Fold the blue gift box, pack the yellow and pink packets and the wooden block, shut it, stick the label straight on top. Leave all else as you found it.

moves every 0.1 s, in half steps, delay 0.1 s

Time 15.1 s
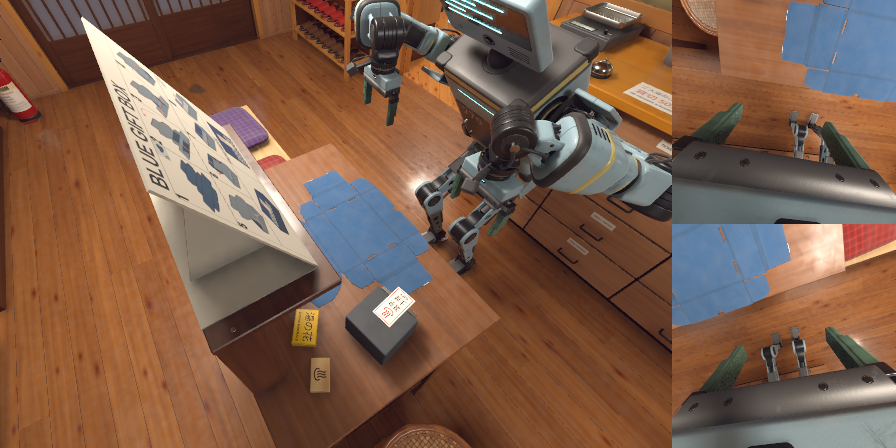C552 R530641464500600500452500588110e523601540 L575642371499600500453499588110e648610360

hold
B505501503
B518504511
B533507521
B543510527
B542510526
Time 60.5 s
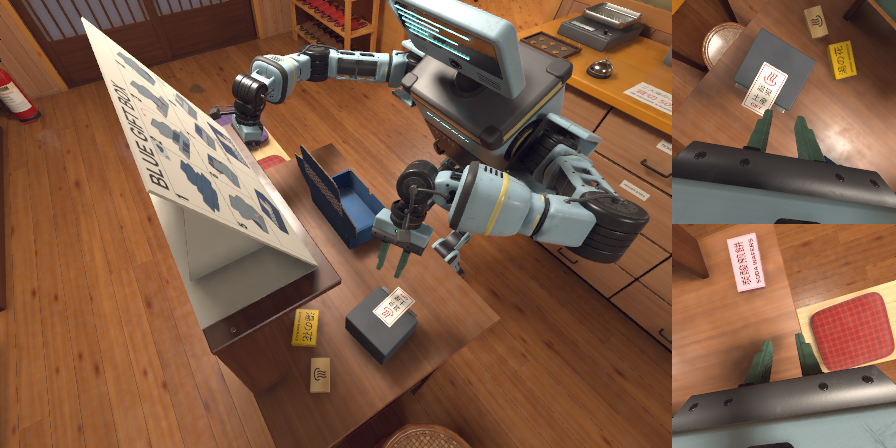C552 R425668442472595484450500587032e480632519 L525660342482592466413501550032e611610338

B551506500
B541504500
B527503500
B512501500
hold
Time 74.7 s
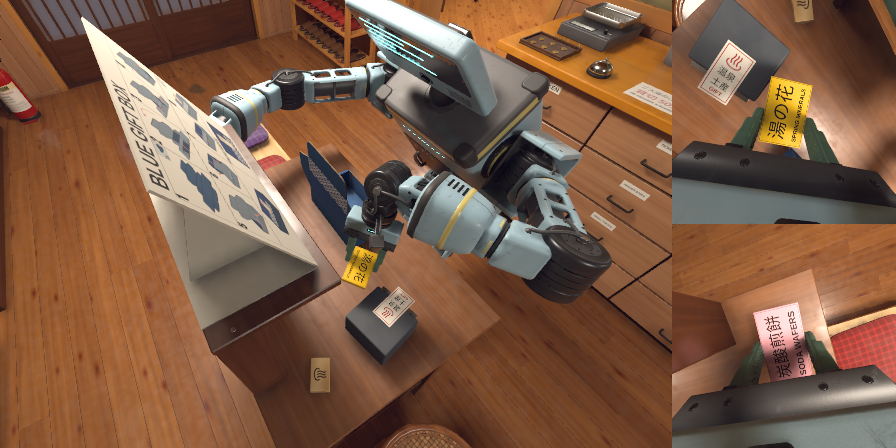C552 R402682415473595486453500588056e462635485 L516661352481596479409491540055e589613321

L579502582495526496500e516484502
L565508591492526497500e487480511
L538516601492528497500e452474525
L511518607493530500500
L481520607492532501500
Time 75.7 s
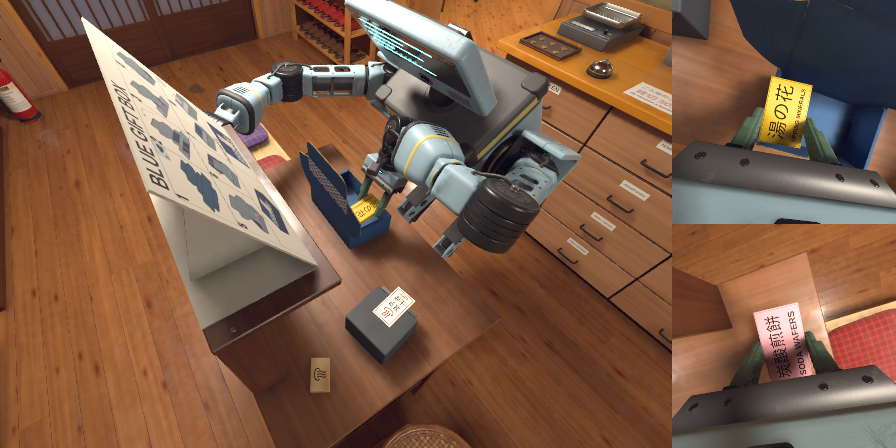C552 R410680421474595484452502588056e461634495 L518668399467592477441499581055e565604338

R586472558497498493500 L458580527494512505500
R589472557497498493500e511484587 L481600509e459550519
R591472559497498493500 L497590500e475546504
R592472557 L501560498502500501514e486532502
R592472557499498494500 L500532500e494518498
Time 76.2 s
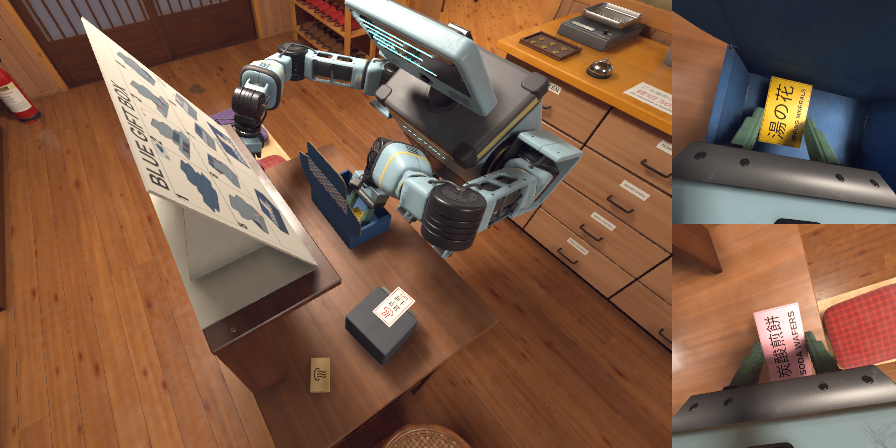C552 R433672437479596481451506587056e463631520 L511689404463590476446501584055e551614346

R592474554499498492500
R595476549 L503502500
R599478545502500494500
R602480537504500495500 L501474498
R605484529505500496500e511484518 L498436499
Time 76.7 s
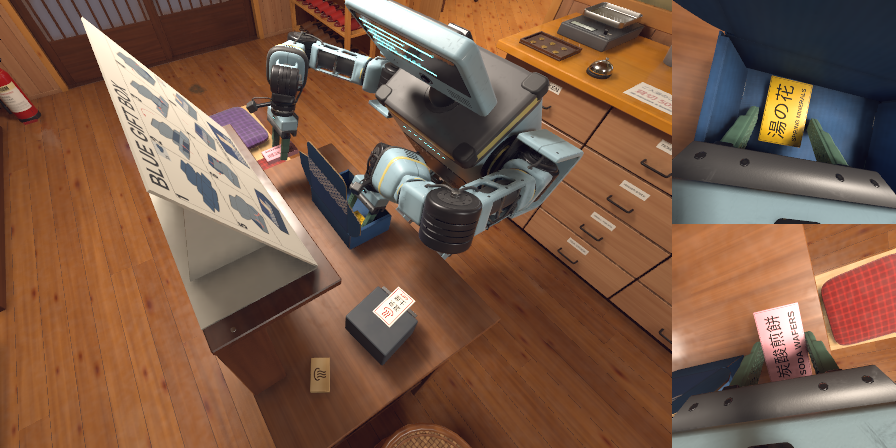C552 R458666451483597481450508586056e468629536 L511691404463590477446500584069e551617346

R608488514507498497500e501478498 L500410500
R609494500507498498500e491478469 L500404500500500500503
R602500475508498499500e477470439 L510426473501506498500
R594504452507498500500 L527458433502514497503
R583508430503496502500 L538482404505520496500
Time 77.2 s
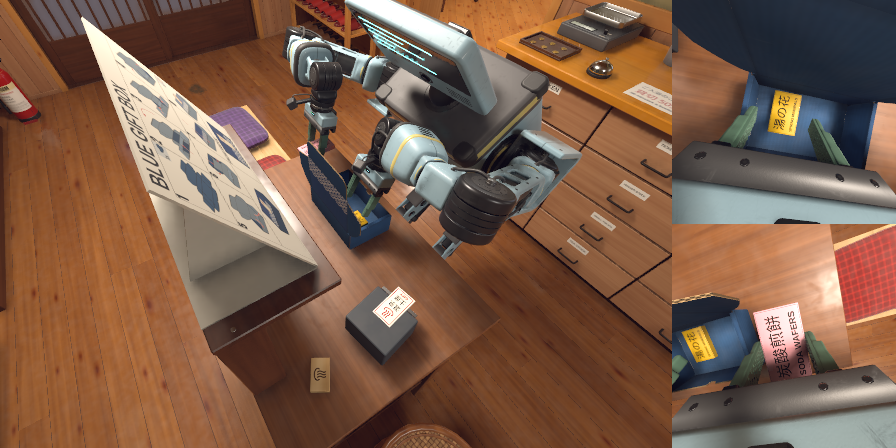C552 R486665451483598486450504586056e467624532 L513670400463590478449500586075e559606343

R570510415501496506500 L541490396506522495504
R554512408499496509500e490474367 L537490398505524496500
R542512402496498509500e503478371 L534490399505522496503
R529528410496498509500e506492393 L526490396507520498500
R515554429497498508500 L516492393506520499503
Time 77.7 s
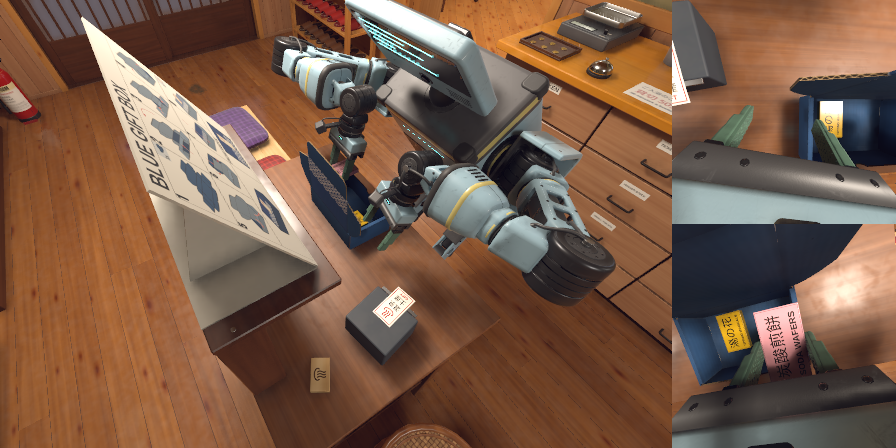C552 R502669425476596485447500585056e464616492 L523666369462592492470495595082e598616318

R505580456496498505500 L499496393506518499500e589534480
R500598483 L479496396504514501503e560524489
R500588497 L464498397504510501500e529520494
R500560503500500500514 L454502400504508501504e502518497
R499530502 L449504401503508502500e490516497
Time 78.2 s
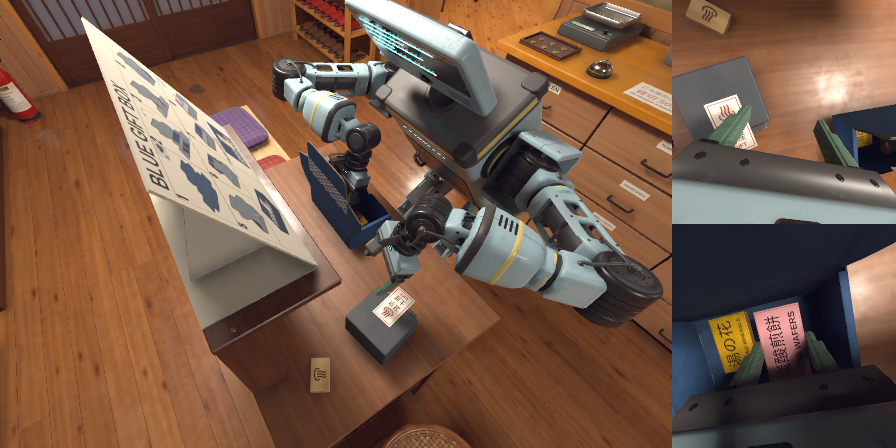C552 R503689419474595484446500584056e464626484 L519666344462592501481491598092e612623315

R500512500 L446506404502508504500e478510499
L445512406502508501500
L444520407502508501500
R499474502 L444532410500508497500
R499434502 L447542412495510494500
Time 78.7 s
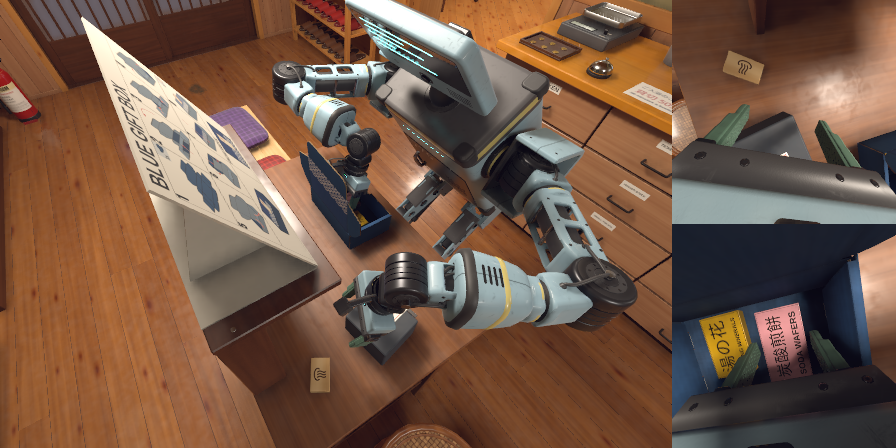C552 R503691420474595484447500585070e464628483 L505669318461592507488487598092e605626315

R500410500 L450554419488512486500e414512516
R500404500500500500503 L451566428480514476500e394506530
R488422521493502490500 L462556450481512479500
R470450555483504473500 L481526479
R457472580478508459503e484562679 L497504498495500496500
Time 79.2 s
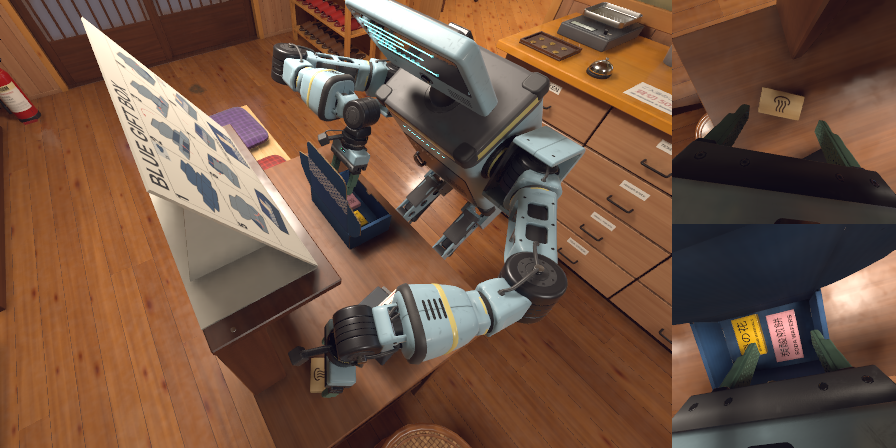C552 R500669425483596478448510585073e463620498 L493684299476597500498499600092e582630320

R452480584476508455500e505582687
R448482581474508454504e533570682
R444482578474510451500e556550674
R435482572473514446503
R425480562472516443500
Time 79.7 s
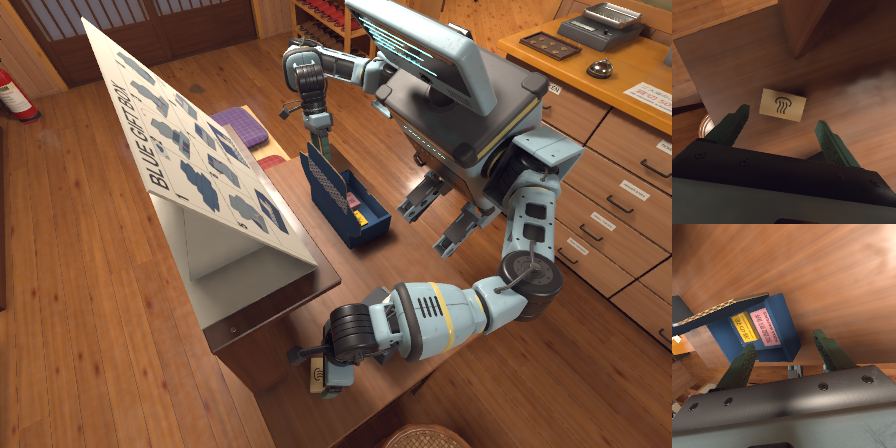C552 R488664444518589458466546582083e468634537 L494683300476597499497500600092e581630320

R416480538474516441503
R408478500473518438500
R410476464475520440503 L498502499
R417478437480520443500
R423478422483520445500e457522427
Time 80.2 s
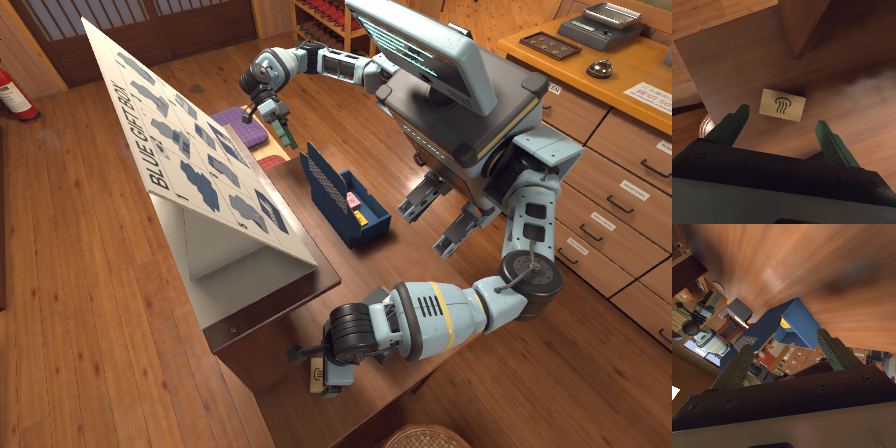C552 R464657445551555434514571569089e475641549 L493683300476597499497500600092e581630320

R426480414483520448500e460522422
R429480411485518449500
R431480408485516449500
R432480406486514455500
R434484407491512469500
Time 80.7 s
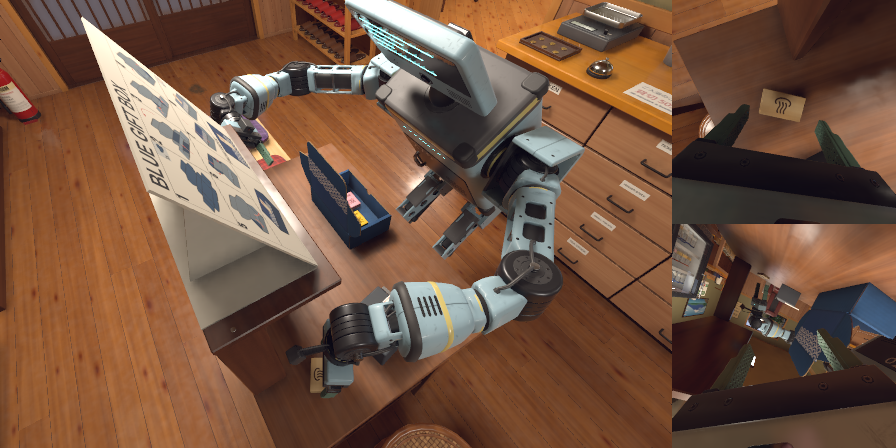C552 R444651422557518420557562554089e465649527 L493683300476597499497500600092e581630320

R449488424495506484500
R476492458
hold
R503498500500502500500
hold
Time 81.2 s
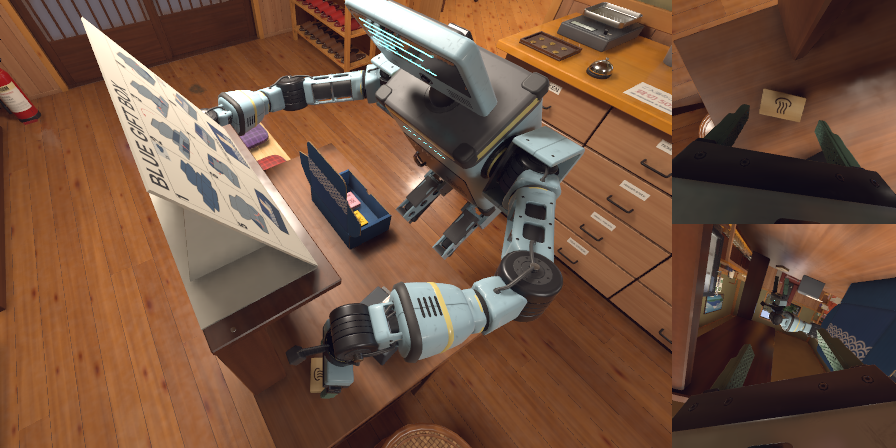C552 R435649410555509417565557549089e462651508 L493683300476597499497500600092e581630320

hold
L491528496
L484552495500498500497
L485550497
L491528499499500502497
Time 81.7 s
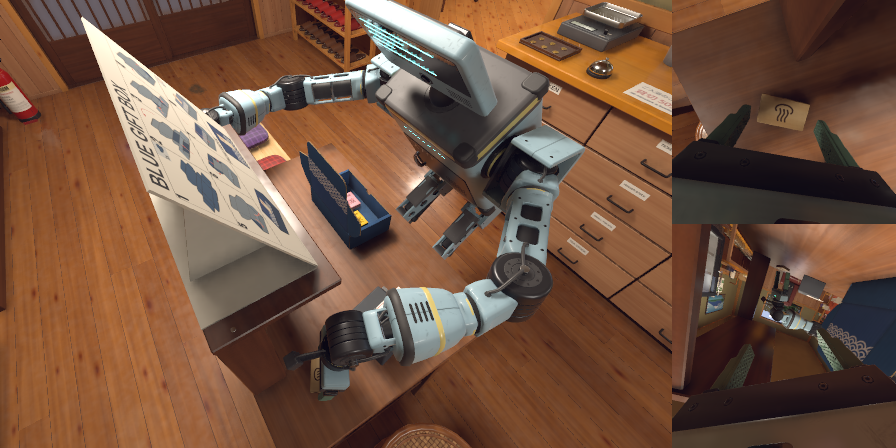C552 R436649409555508417566557549089e462651509 L491691299476597499496500600089e578634321

L497512498
L500504500500500500497
hold
L500500500500500500497
hold
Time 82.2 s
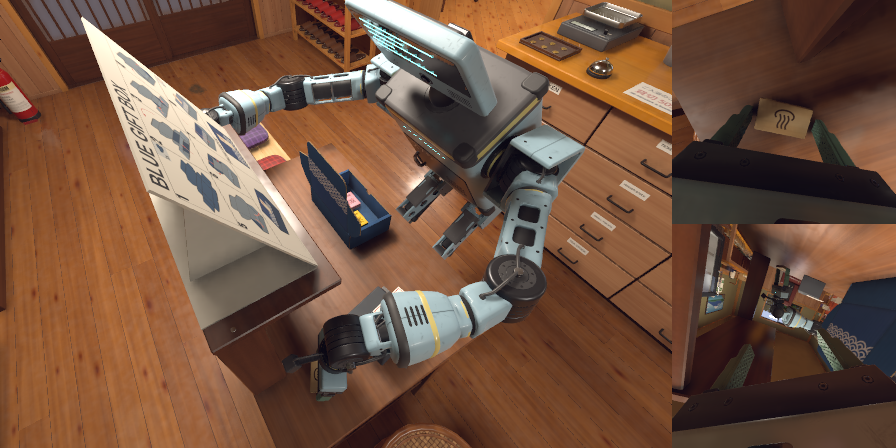C552 R436649409555508417566557549089e462651509 L490693299476597499497500600080e578635321

L500500500500500500497
hold
L500500500500500500497
hold
L500500500500500500497
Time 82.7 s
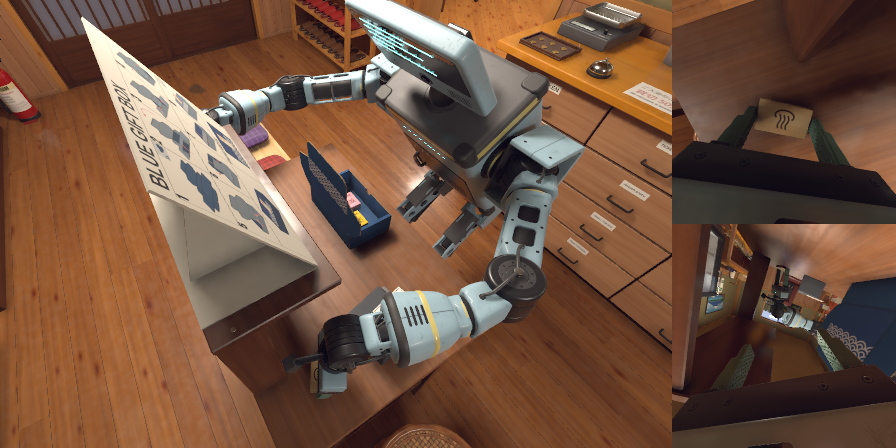C552 R436649409555508417566557549089e462651509 L490693299476597499497500600074e578635321

hold
L500500500500500500497
hold
L500496500500500500497
L503484500
L507468500
L512456501
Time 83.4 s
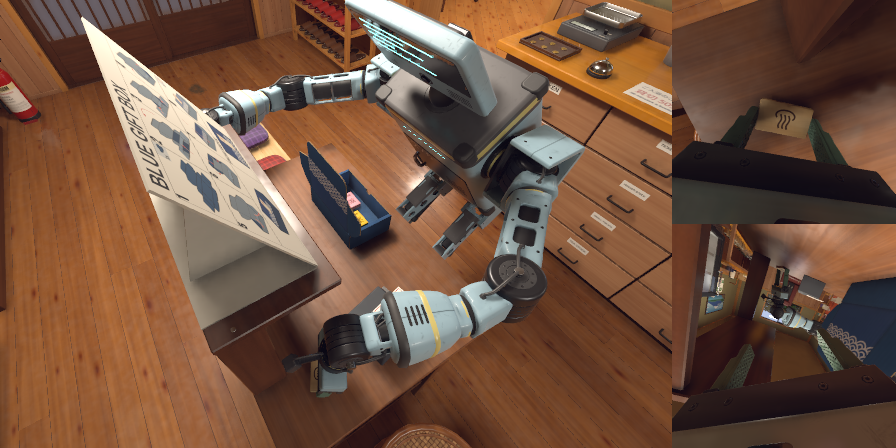C552 R436649409555508417566557549089e462651509 L491691299476597499497500600070e579634321

L513452499e515474496
L508468499e508478499
L503488500
hold
hold
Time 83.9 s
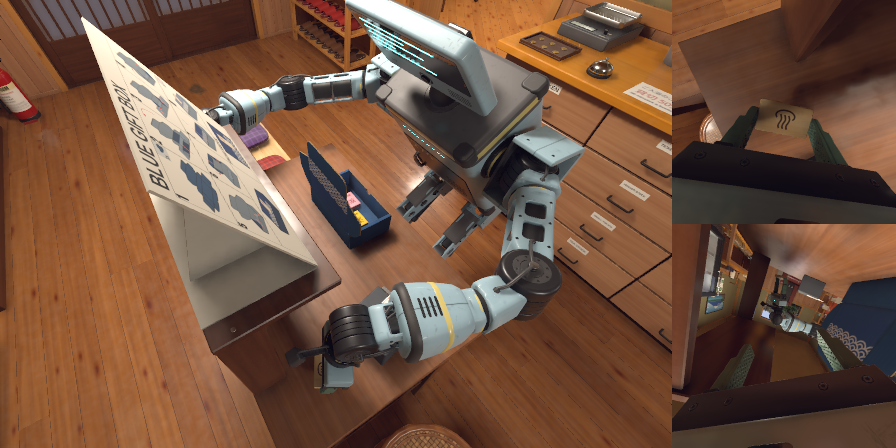C552 R436649409555508417566557549089e462651509 L493683299476597499497500600069e581630321

L524470525509496509500
L548440550517492515500
R502498501 L557428564517490515500
L553438573511490508500
L552454582506490502500e560476492
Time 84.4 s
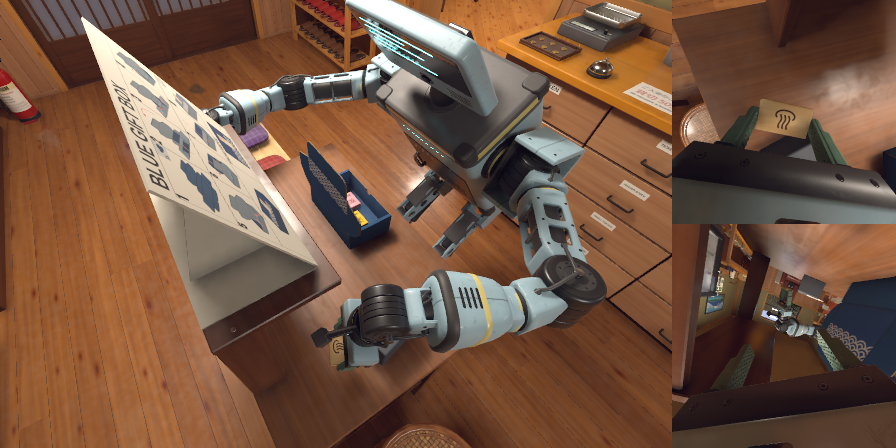C552 R436649409555508417566557549089e462651508 L502671309467594506492490599069e594627316

L554468589502490497500e552476496
L555478594501490496500e541484498
L554486596499490494500e530488500
Re499492502 L551494596497490493500e519486501
L548496597497492493500e510482503
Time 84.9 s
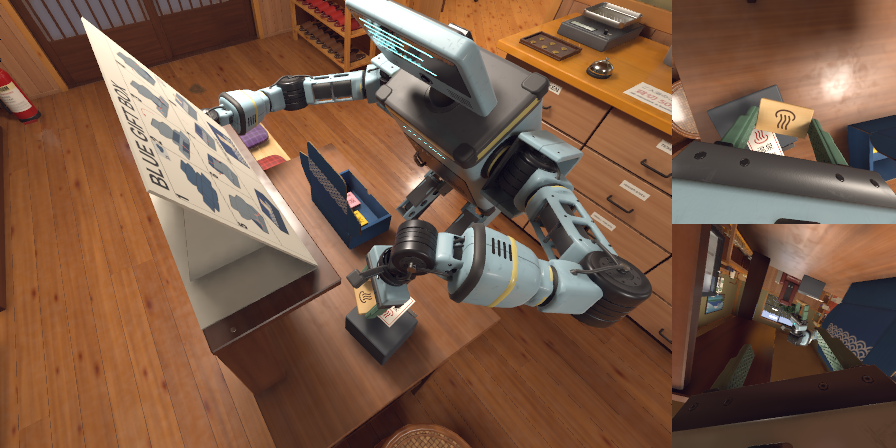C552 R436649409555508417566557549089e462652508 L516664333469595503482491598069e608623315

L547498599497492493500
L543502601499490492500
L532502602499488492500
L521504604497488493500e447466516
L505506605496488495500e425460525
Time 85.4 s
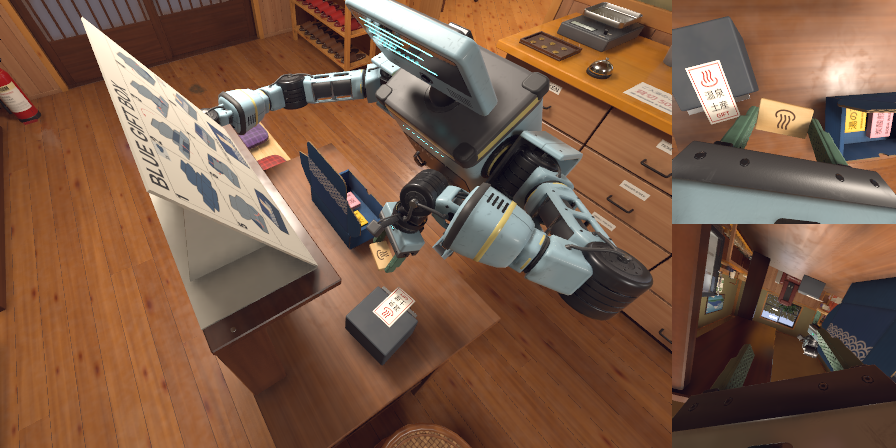C552 R436649409555508417566557549089e462650509 L527665363476597498471495596069e602615317

L491508605496486495500e405460535
L473508602497482498500e395460545
L463510599498482499500e392466557
L457510597497480500500e392472567
L453512595497480500500e396480575
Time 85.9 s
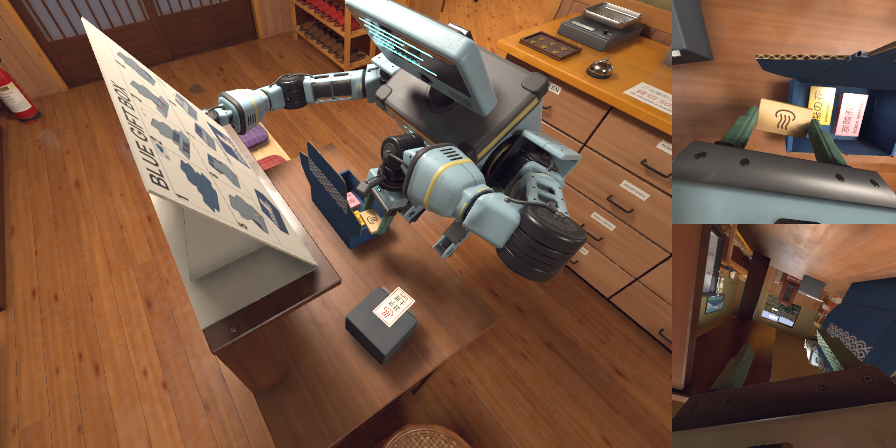C552 R436649409555508417566557549089e462650509 L521667388479597491458499591069e580607327

L453524585499482502500e409490575
L461544571499486502500e423504565
L477572542499492502500e443526540
L491592516e462544515
L500578500e479540502
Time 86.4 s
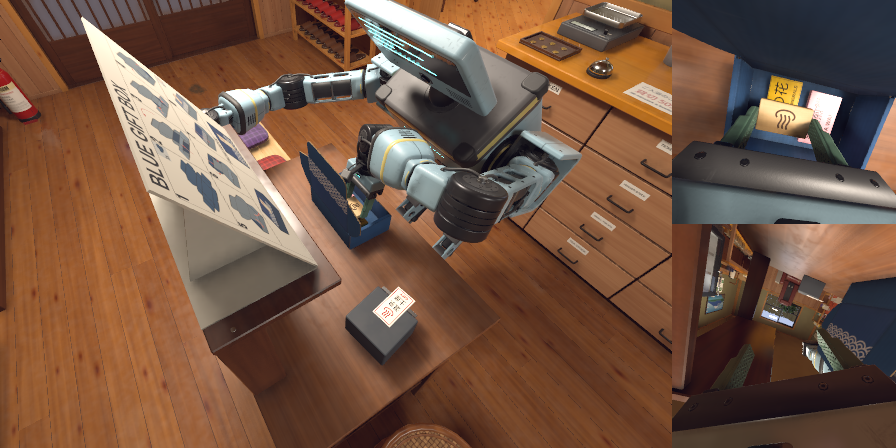C552 R436649410555508417566557549089e462650509 L512680406480597487446501584069e556606345

L501546498502500501512
L501520498
L500506500
hold
L500500500
hold
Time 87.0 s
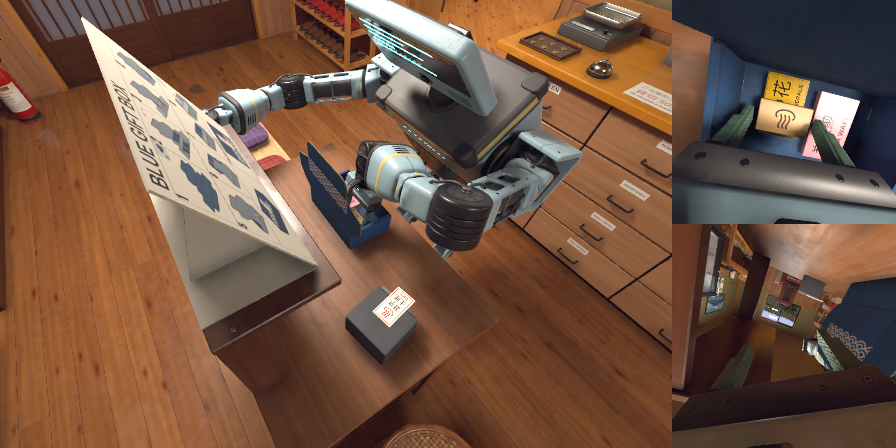C552 R436649410555508417566557549089e462650509 L512689406480597487446500584081e553613345

L500494500
L500466500
L500436500
L500422500
L504424495503500500500e529462491
L525442469519496501500e566486444
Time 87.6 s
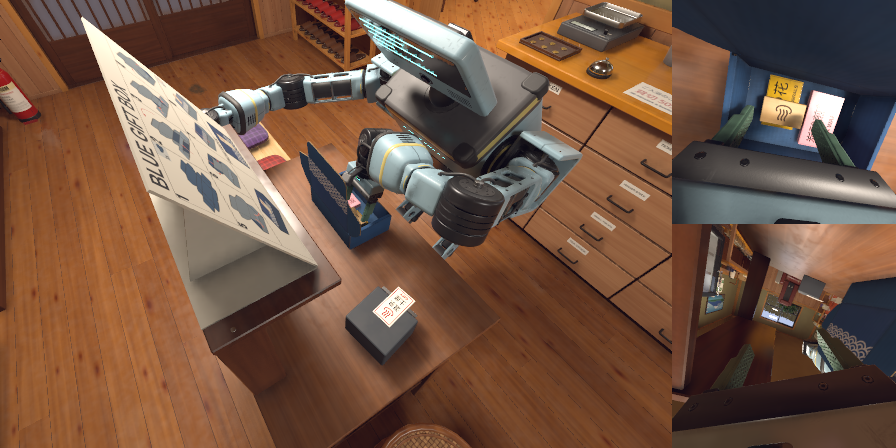C552 R436649410555508417566557549089e462650509 L512677406479597487446500584081e556607345

L549462439538492505503e612524396
L559476422548490505500
L556480420551488505504
L547480418554486504500
L541482413555486503500
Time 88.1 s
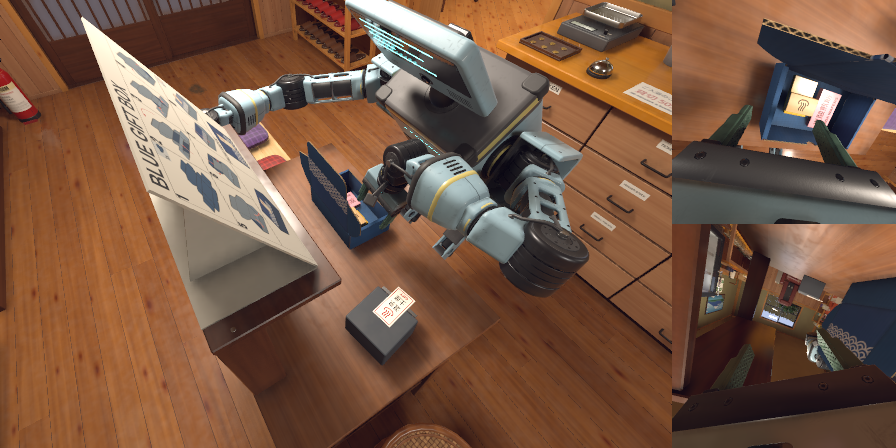C552 R436649409555509417566557549089e462650509 L523666390475595518441471576085e586615321

L530482408559486501500
L514480406560482499503e618556487
L488478407561480497500e573538499
L462478413561478497500
L436478421560478496500
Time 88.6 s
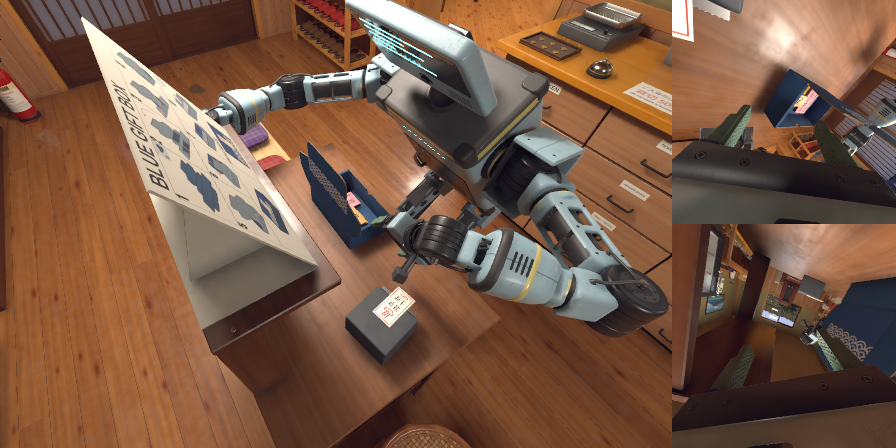C552 R436649409555508417566557549089e462650509 L529660366468573560433437540088e621632314

L419478431558478495500
L409476439558478495500
L405476443556478494500e429550503
L404476445555478496500e420564508
L401478445552480496500e417570519
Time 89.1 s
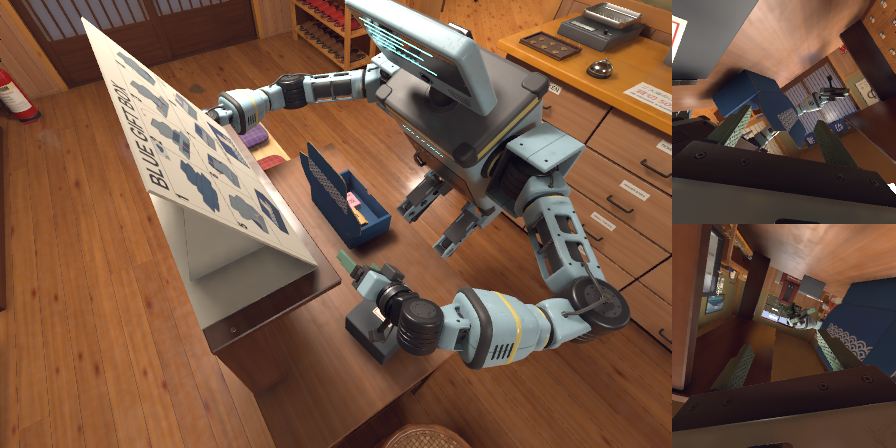C552 R436649409555508417566557549089e462650509 L508654347455534582427432488088e609642314

L398480453540484497500e401556527
L402484468524490498500e394540534
L436490486511496498500e430522528
hold
L497498500500498500500
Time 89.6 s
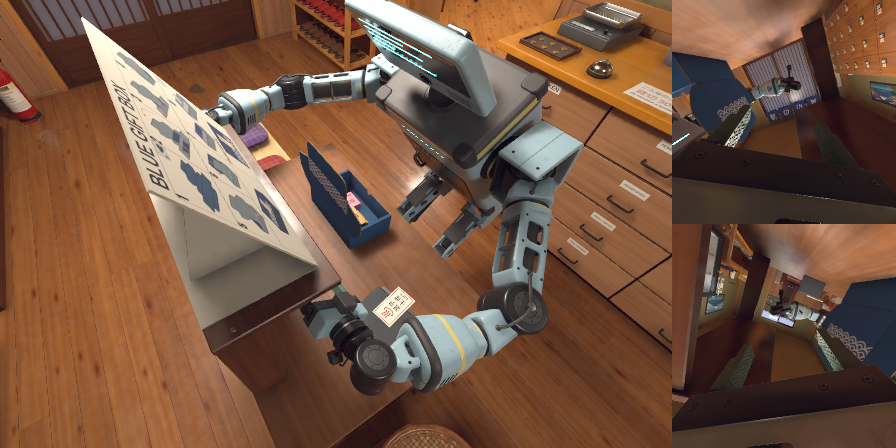C552 R435649410555508417566557549089e462650509 L484650336446508583429443459088e584655320

hold
hold
hold
hold
hold
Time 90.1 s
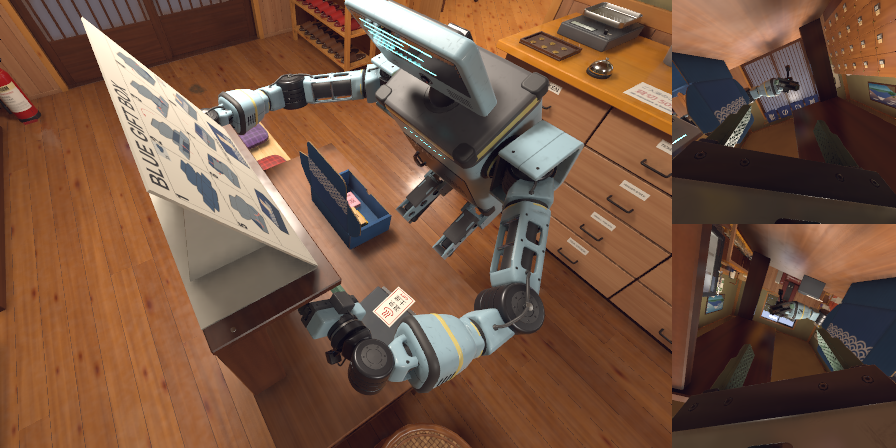C552 R436649410555508417566557549089e462650509 L484650336445508583429443459088e585655320

L500498500
hold
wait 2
B496499500
B484498498
L502498501 B469496497
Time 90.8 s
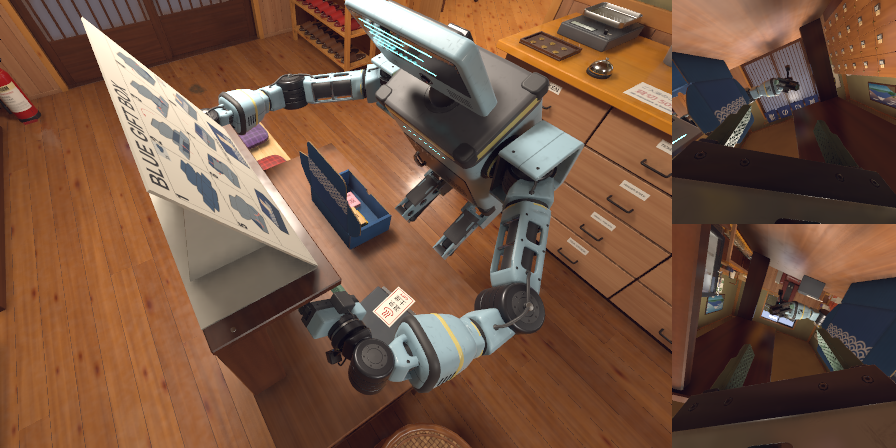C552 R437650411555508417566557549089e464650511 L485650337445509583429443459088e586655322

B455495495
B447493495
B445493494
B450494495
B460495496
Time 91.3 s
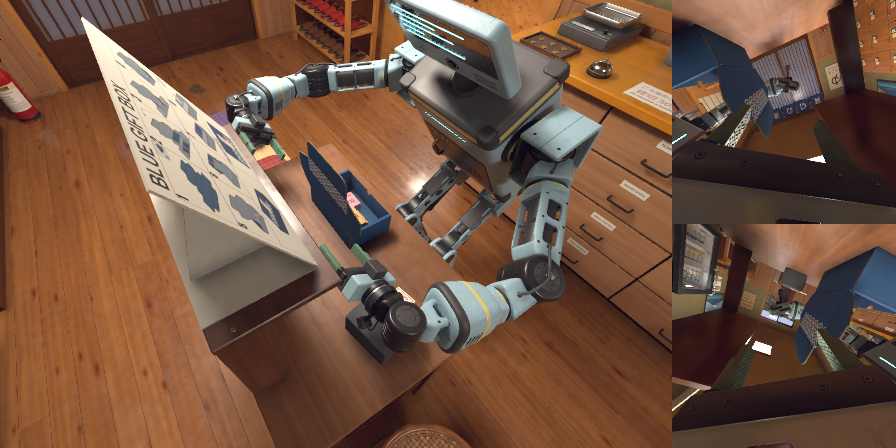C552 R455649430553508416567557548089e481650526 L502649356447509584428443460088e600655336

B474497497
hold
hold
hold
hold
